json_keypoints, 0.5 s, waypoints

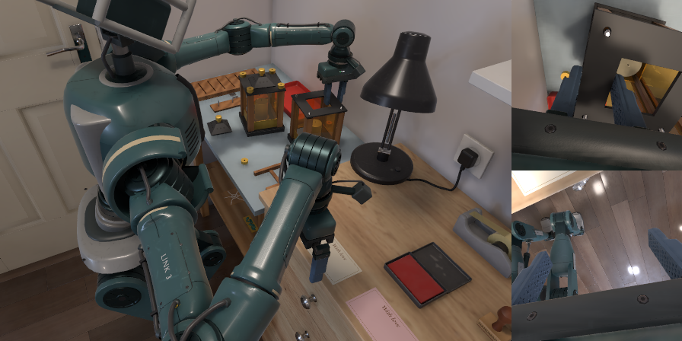R 269 -349 1033, 0 -1 -100, 0 -100 1, 110. L 607 202 955, 0 0 -100, -100 0 0, 33. Base. Camera 64 -730 1597, 22 71 -67, 95 -30 0
{"right": {"points": [269.8, -347.9, 1152.9, 269.2, -283.6, 1032.5, 269.4, -413.6, 1033.2]}, "left": {"points": [607.7, 202.5, 1074.9, 580.4, 202.5, 955.0, 633.9, 202.3, 954.8]}, "base": [0.0, 0.0, 0.000]}

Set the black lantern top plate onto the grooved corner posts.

{"right": {"points": [269.7, -348.0, 1153.0, 269.1, -283.6, 1032.6, 269.3, -413.6, 1033.3]}, "left": {"points": [606.7, 202.6, 1073.7, 583.9, 202.5, 953.9, 627.5, 202.3, 953.5]}}
